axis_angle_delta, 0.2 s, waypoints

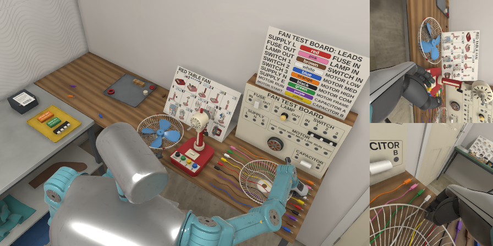R 590 -542 42, 27 15 -95, -8 -98 -17, 0, tips 15 40 124, 20 50 125, 6 50 125. L 481 101 152, 57 -80 20, -62 -25 75, 39, tips 15 -20 124, 21 -74 125, 4 -74 125. Base. Camera -324 -307 1281, 66 23 -71, 35 -93 2

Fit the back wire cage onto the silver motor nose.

right position: 0.0 0.0 0.0; thumb: 0.4 2.7 -1.4; index: -0.1 -1.9 -1.0; middle: -0.1 -1.1 -0.6
left thumb: 0.0 0.0 0.0; index: 0.0 0.0 0.0; middle: 0.0 0.0 0.0
base: 0.0 0.0 0.0
